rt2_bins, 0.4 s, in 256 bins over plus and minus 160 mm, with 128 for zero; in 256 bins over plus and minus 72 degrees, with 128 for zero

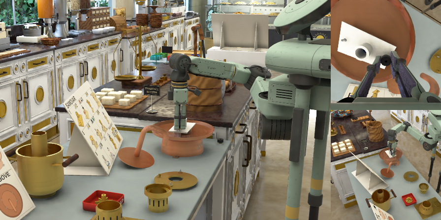R 624 -3 129, 0 0 -100, -65 76 0, 25. Base. Camera -338 1616 668, 52 -82 -25, -84 -54 0

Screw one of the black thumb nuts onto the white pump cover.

0 128 128 125 128 128 50 255 128 128 128
